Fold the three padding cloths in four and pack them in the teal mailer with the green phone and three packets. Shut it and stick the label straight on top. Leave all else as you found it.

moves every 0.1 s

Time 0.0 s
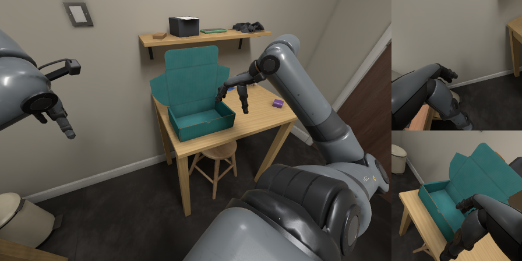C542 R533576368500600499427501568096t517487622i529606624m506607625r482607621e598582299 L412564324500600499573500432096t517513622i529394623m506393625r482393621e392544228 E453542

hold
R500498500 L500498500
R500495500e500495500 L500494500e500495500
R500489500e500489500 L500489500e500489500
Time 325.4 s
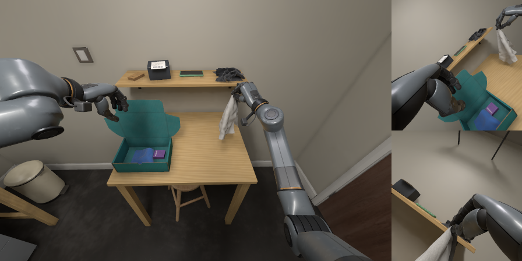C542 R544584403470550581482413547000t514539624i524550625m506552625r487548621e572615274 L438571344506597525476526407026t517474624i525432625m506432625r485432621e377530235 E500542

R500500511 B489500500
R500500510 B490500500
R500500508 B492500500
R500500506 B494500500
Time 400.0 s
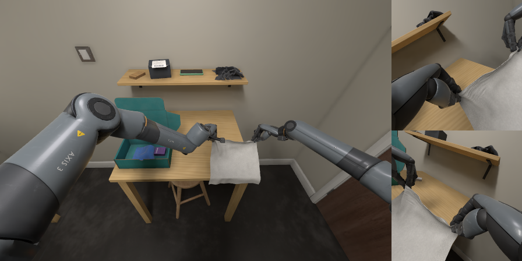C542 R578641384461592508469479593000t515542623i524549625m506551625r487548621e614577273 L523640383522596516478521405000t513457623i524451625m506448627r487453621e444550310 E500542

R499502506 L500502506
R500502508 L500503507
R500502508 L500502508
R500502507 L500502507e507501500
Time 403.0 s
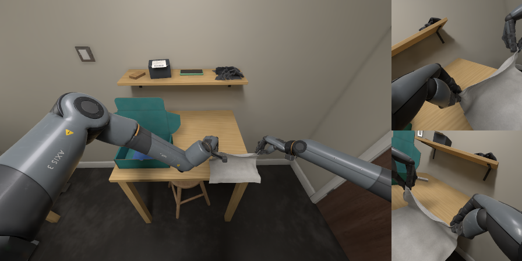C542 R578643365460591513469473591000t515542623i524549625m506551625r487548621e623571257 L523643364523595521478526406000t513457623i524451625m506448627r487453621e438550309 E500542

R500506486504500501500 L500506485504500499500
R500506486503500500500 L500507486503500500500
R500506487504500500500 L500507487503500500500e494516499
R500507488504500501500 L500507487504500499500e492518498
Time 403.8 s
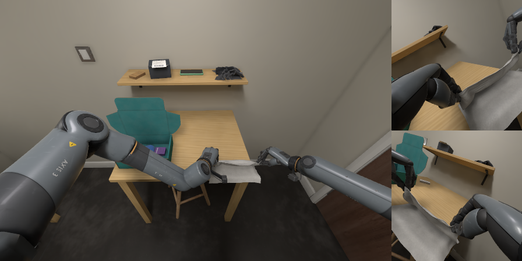C542 R578648355459588523470463588000t515542623i524549625m506550625r487548621e625576246 L523648354525592531479537410000t513457623i524451625m506448627r487453621e434561308 E500542

R500507493503500500500 L500507492503500499500
R500506493503500500500 L500507493503500499500
R500505494 L500505494
R500505495502500501500 L499504496502500500500e497509498
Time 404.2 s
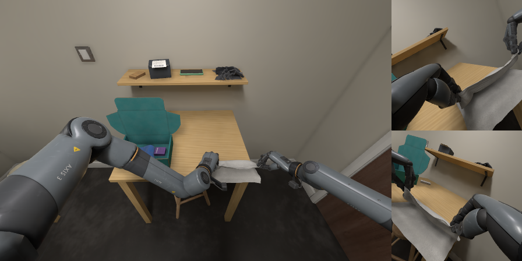C542 R578652351458587527471459586000t515542623i524549624m506550625r487548621e624581241 L523651351526590535479541411000t513457623i524451625m506448627r487453621e434564308 E500542

L500503497
R500501499
hold
hold
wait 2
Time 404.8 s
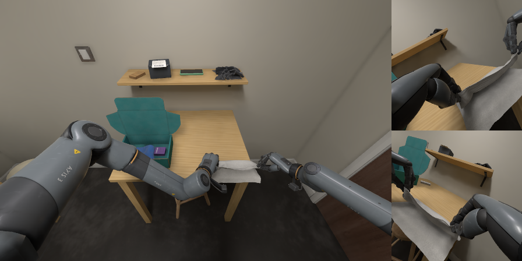C542 R578652351457586528471457586000t515542623i524549624m506550625r487548621e623583239 L523652350526589537479542412000t513457623i524451625m506448627r487453621e434566307 E500542

R500502498 L499502498
R499504495 L498504496
R499506494 L498506494
R499507493 L498508493
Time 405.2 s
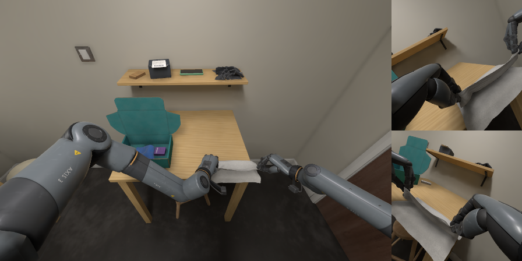C542 R578654349458586528471457586000t515542623i524549624m506550625r487548621e623584238 L523654348526589537479542412000t513457623i524451625m506448627r487453621e433567307 E500542

R499510492 L499509492
R499510492 L499510492e498511497
R500511492 L499511492e496516495
R500511493 L500510493e496516495
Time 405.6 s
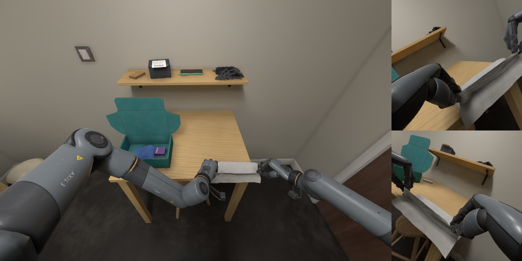C542 R577658346457586528471457586000t515542623i524549624m506550625r487548621e622587235 L522658345526589537479542412000t513457623i524451625m506448627r487453621e432572305 E500542

R500510493 L500510493
R500510494 L500510494
R500508496 L500508495
R500506497 L500507496
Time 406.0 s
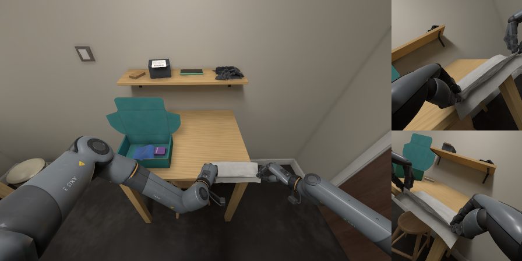C542 R577662343457586528471457586000t515542623i524549624m506550625r487548621e620590233 L522662342526589536479542412000t513457623i524451625m506448627r487453621e432577304 E500542

R500503498
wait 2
Rt506528487i499483492m500489495 Lt507474487i499517492r500499500
Rt504518492i499491496m500496497r500505500 Lt506484493i499509496m500506495r499494500
Rt502497499i501508500m500510500r499513501 Lt504503499i501492500m500493497r499485500
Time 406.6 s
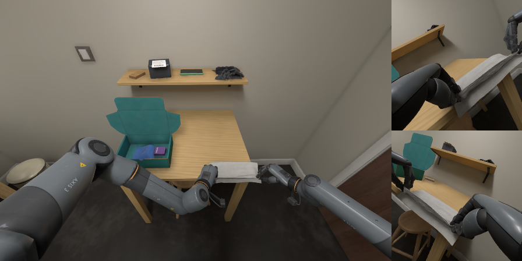C542 R577663343457586528471457586000t515542623i524549625m506551625r487549621e620591232 L522663342526589536479542412000t513457623i524451625m506448627r487451621e432577304 E500542

Rt502486500i502519500m500516500r498520500 Lt504518501i502481500m500484498r498479500
Rt502481501i502518501m500513500 Lt502519501i502481501m500485499r499484500
Rt502483501i502516500m500512500r499510499 Lt503518501i502484500m500488500
Rt500492500i501506500m500506500 Lt501507500i501494500m500495500r500497500
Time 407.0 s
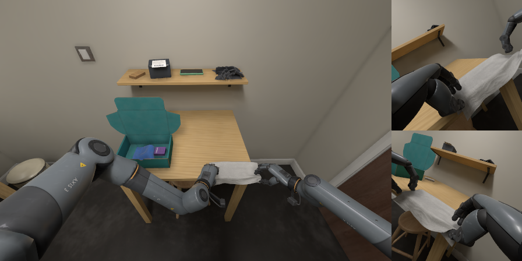C542 R577663343457586528471457586025t517526624i525568625m506566625r486568621e620591232 L522663342526589537479542412026t516474623i525432625m506431625r486432621e432577304 E500542

Rt500498500
Lm500501500
Lt500499500m500501500
hold
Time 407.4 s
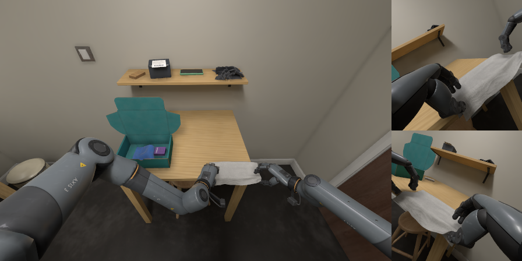C542 R577663343457586528471457586030t517523624i526570625m506570625r485570621e620591232 L522663342526589537479542412030t517477623i526430625m506430625r485431621e432577304 E500542

hold
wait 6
R500500499 L500500499
R500499494 L500499494
R500499489 L500499489
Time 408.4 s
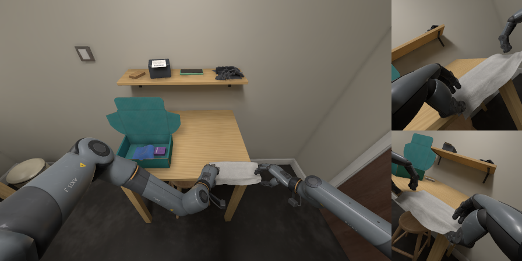C542 R577663341457586528471457586030t517523624i526570625m506570625r485570621e620591231 L522663340526589536479542412029t517476623i526430625m506431625r485431621e432577304 E500542

R500498486 L499498487
R500498486e504491491 L499498486e500499500
R499498487e504491492 L500499487e501499500
R500498488e502494490 L501498487
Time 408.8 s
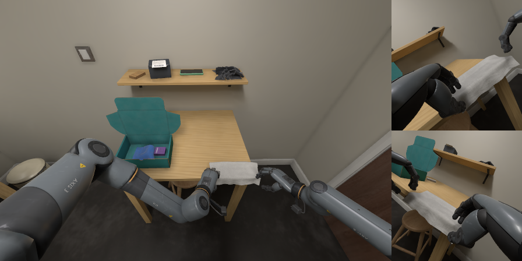C542 R577662335458586528471457586030t517523624i526570625m506570625r485570621e621588227 L522662334527589537479542412029t517476623i526430625m506431625r485431621e432578304 E500542

R500492491e504490492 L500492491
R500484495e506485496 L500484496
R499481498e507482499 L500481498
R499481499e507481499 L500481498
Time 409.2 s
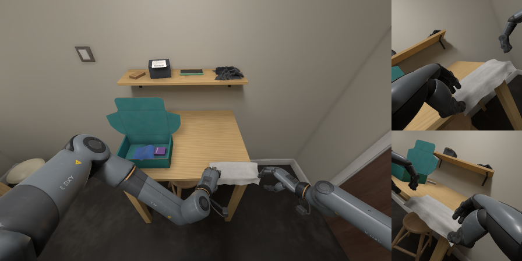C542 R577656333458586528471457586030t517523624i526570625m506570625r485570621e624582225 L522656332526589537479542412029t517476623i526430625m506431625r485431621e431575304 E500542

R500481498e507480499 L500481499
R500482498e505484499 L500482499
R500489499500500500500e503490499 L500489499
Re501497499
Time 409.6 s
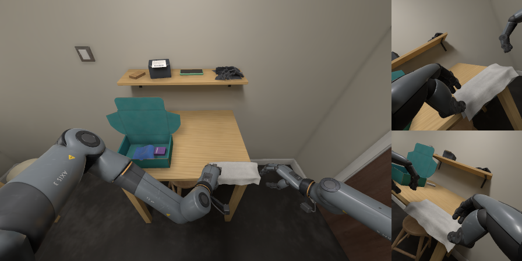C542 R577649333458586528471457586030t517523624i526570625m506570625r485570621e626575225 L522649332526589536479542412029t517476623i526430625m506431625r485431621e429571305 E500542

hold
L500500500
Rr500501500
R502495502502496500500t500496500i500504500m500504500r500504500 L492487501499501501500
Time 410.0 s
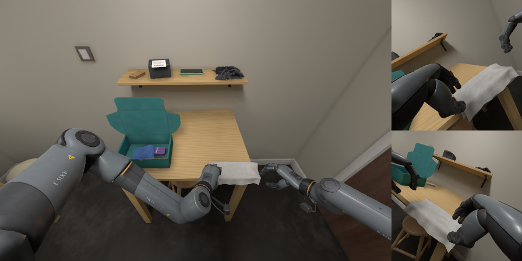C542 R577649333457586528470457585030t517523624i526570625m506570625r485570621e626575225 L522649332526589536479542412029t517476623i526430625m506431625r485431621e428570305 E500542

R505489504506491501500 L481470502499504502500e475469499
R508486504508489502500r500503500 L475460503499505503500e470457497
R509486503508488502500i500501500 L474458503498505504500e469455493
R508486504508487502500 L474458504497505504500e465457486
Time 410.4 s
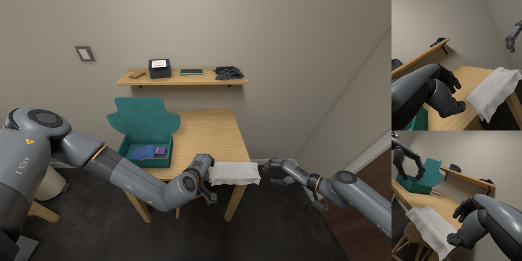C542 R581643335450581530458447574038t517520624i526574625m506574625r485574621e621588221 L511632333524591532470539413029t517476623i526430625m506431625r485431621e417554304 E500542

R508486505508487502500 L474458504498505503500e466457481
R507486505508488502500 L474459504498505503500e469457477
R507485505508488502500 L473459504498505504500e469460471
R507485505508487502500 L470463504498505504500e468466466
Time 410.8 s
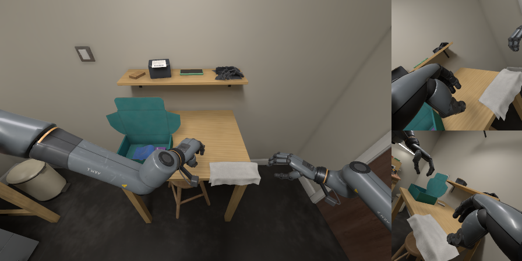C542 R584637337442576530447437557038t517520624i526574625m506574625r485574621e618594226 L500614335522594528462534414029t517476623i526430625m506431625r485431621e402536293 E500542

R507486505508487502500 L465469504498504503500e468473461
R505487508507487502500 L462473505498503503500e468478457
R502488512506486503500 L460474505499503503500e473484455
R500488514505485504500 L460474506499502503500e476485454
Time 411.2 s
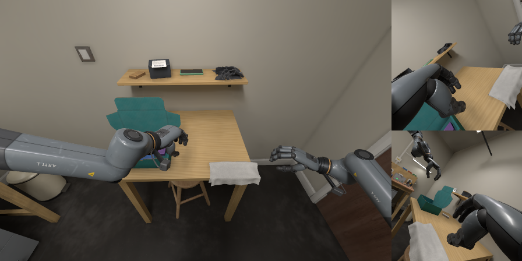C542 R585631341433570525440429538038t517520624i526574625m506574625r485574621e616598237 L483602337519595525456531416029t517476623i526430625m506431625r485431621e389527274 E500542

R499488514504485505500 L460474506498502503500e480489454
R499488514504485505500 L461474505498503503500e481497454
R499488514505485504500 L461474505498503503500
R499488515505486504500 L461474505498502503500
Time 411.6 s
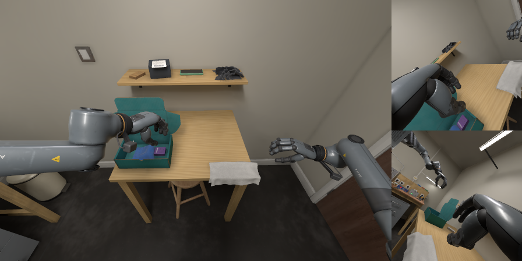C542 R585625347424563513439423519038t517520624i526574625m506574625r485574621e612597256 L466591339517596521452527417029t517476623i526430625m506431625r485431621e381524254 E500542

R498488515504486504500 L462474505499502503500
R499488514504486504500 L462475505499503503500
R499489514504486504500 L461476505498503504500
R498492510503489503500 L461475504498503504500
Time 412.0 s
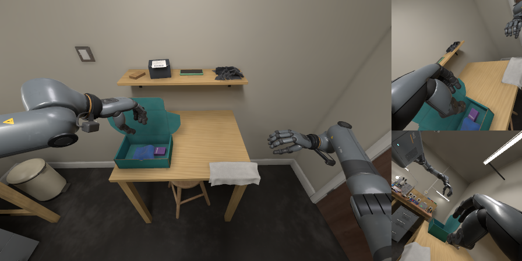C542 R584621352419558502442419503038t517520624i526574625m506574625r485574621e604591277 L451581341515597520448524418029t517476623i526430625m506431625r485431621e377529240 E500542

R498495505 L461474504498503504500
L472481502498502503500
R501500499500500499500 L488491499
hold
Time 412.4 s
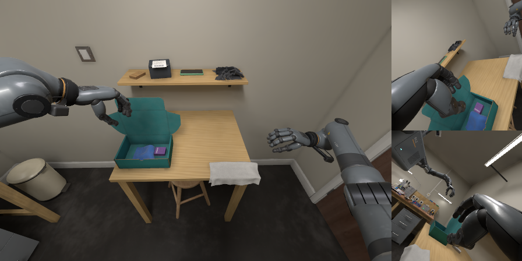C542 R584619353418557499443418499038t517520624i526574625m506574625r485574621e601588282 L439573342512598517445521419029t517476623i526430625m506431625r485431621e376532236 E500542

R501501500500500500500
hold
hold
hold
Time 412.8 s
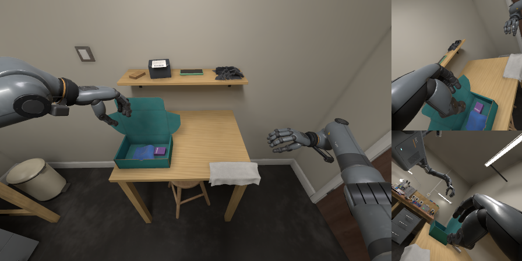C542 R584620353418557499443418499038t517520624i526574625m506574625r485574621e601588282 L439573342512598517445521419029t517476623i526430625m506431625r485431621e376532236 E500542

R500503500e500503500 L500503500e501501500
R500508500e500508500 L500508500e501506500
R500514501e500514500 L500514500e500514500
R500519500e500519500 L500518501e500519500
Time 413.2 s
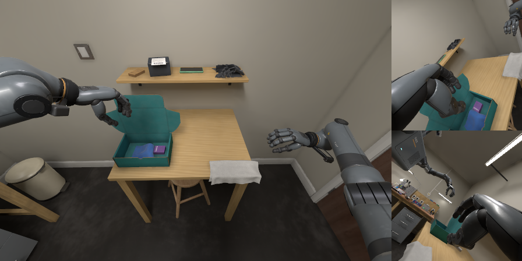C542 R584620353418557499443418499038t517520624i526574625m506574625r485574621e601586282 L439574342512598517445521419029t517476623i526430625m506431625r485431621e376531236 E500542

R500523500e499520502 L500524500e500520500
R500525500e498519504 L500525500e500520500
R500524500e498520503 L500524500e500521500
R500521500e499520501 L500521500e500521500
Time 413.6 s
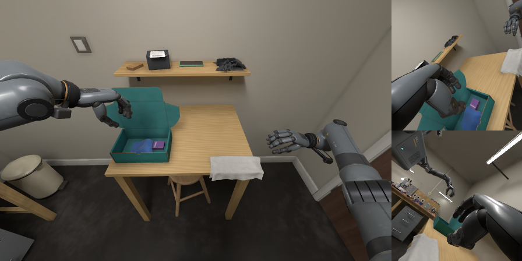C542 R584621353418557499443418499038t517520624i526574625m506574625r485574621e601586283 L439575342512598517445521419029t517476623i526430625m506431625r485431621e376530236 E500542

R500518500e500520500 L500518500e500520500
R500519500e500520500 L500518499e500520500
R500520500e500521500 L500520499e500521500
R500521500e500521500 L500522500e500521500
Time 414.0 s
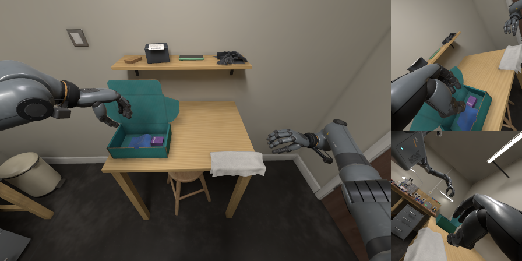C542 R584621353418557499443418499038t517520624i526574625m506574625r485574621e600586283 L439575342512598517445521419029t517476623i526430625m506431625r485431621e376531236 E500542

R500520500e501521499 L500520501e500520500
R500521500e500521500 L500521500e500521500
R500521500e500521501 L500522499e500522500
R500521500e500521500 L500521500e500521500
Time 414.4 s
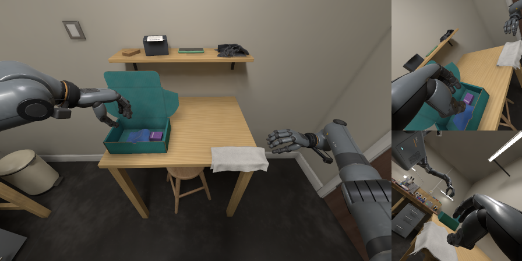C542 R584621353418557499443418499038t517520624i526574625m506574625r485574621e600586283 L439575342512598517445521419029t517476623i526430625m506431625r485431621e376530236 E500542

R500521500e500521500 L500521500e500521500
R500520500e501521499 L500520500e500521500
R500520500e500522499 L500520500e500522500
R500521500e500522500 L500521500e500522500
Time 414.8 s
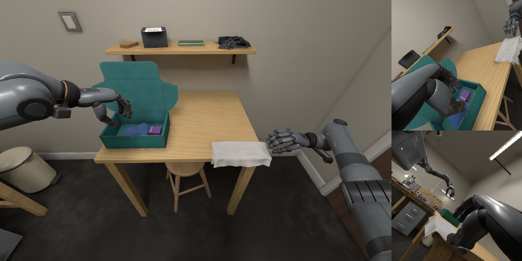C542 R584621353418557499443418499038t517520624i526574625m506574625r485574621e601587283 L439575342512598517445521419029t517476623i526430625m506431625r485431621e376532236 E500542

R500521500e500522499 L500520500e500522500
R500518500e502522497 L500518500e500521500
R500513499e503521496 L500513500e500519500
R500507499e503512497 L500508499e501511500
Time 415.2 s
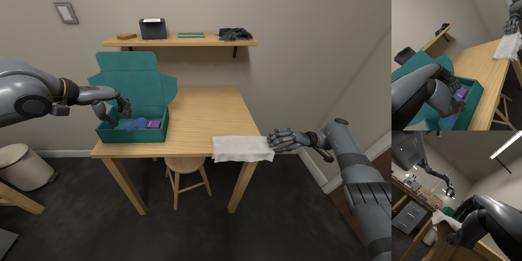C542 R584619353418557499443418499038t517520624i526574625m506574625r485574621e601587282 L440573342512598517445521419029t517476623i526430625m506431625r485431621e376531236 E500542

Re501504499 Le500503500
hold
R500501500
hold
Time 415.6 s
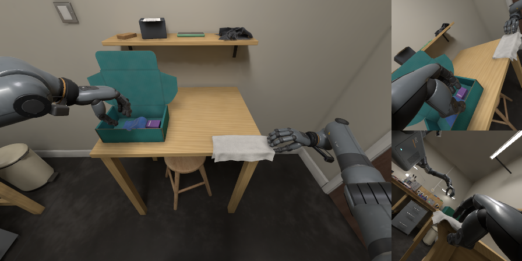C542 R584619353418557499443418499038t517520624i526574625m506574625r485574621e601588282 L439573342512598517445521419029t517476623i526430625m506431625r485431621e376532236 E500542

hold
R496501499 L500500500
R491502499
R489502499
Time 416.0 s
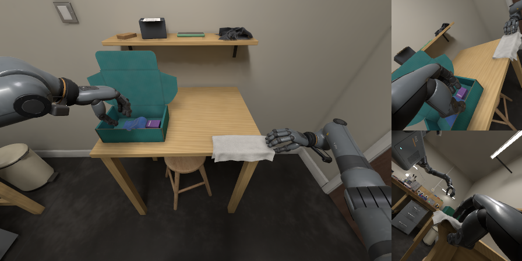C542 R581620353418557499443418499038t517520624i526574625m506574625r485574621e602589281 L439573342512598517445521419029t517476623i526430625m506431625r485431621e376532236 E500542

R490501499
R491500499
R491499500
R491499500
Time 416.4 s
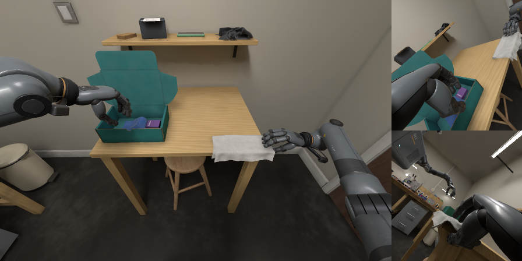C542 R577620352418557499443418499038t517520624i526574625m506574625r485574621e602592278 L439573342512598517445521419029t517476623i526430625m506431625r485431621e376532236 E500542

R491499500t500501500i500499500m500499500r500499500
R495495500
R499492500
R500490500
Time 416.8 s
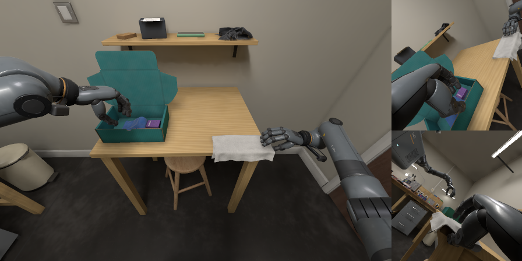C542 R575618352418557499443418499037t517520624i526573625m506573625r485573621e603593276 L439573342512598517445521419029t517476623i526430625m506431625r485431621e376532236 E500542

R499490499i500498500m500498500r500498500
R500491500t500505499m500498499r501494500
R500493500t501508498i500496499m500498499
R500494500t501508498m500498499r500495500
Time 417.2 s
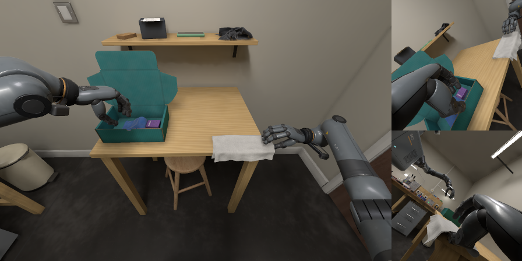C542 R575614352418557499443418499032t517522623i526571625m506571624r486568621e604593275 L439573342512598517445521419029t517476623i526430625m506431625r485431621e376532236 E500542

R500495500t500506499
R499496500i500499500m500499500
Rt500503500
Rt500498501i500502501m500501501r500505500
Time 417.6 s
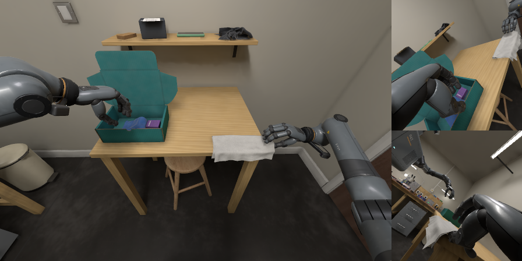C542 R576613352418557499443418499028t517525623i525569624m506570624r486566621e604593275 L439573342512598517445521419029t517476623i526430625m506431625r485431621e376532236 E500542

Rt500498501
Ri500499501m500498501r500497500
R500501500i500495500m500495500r500495500
R501503500i499494500m500494500
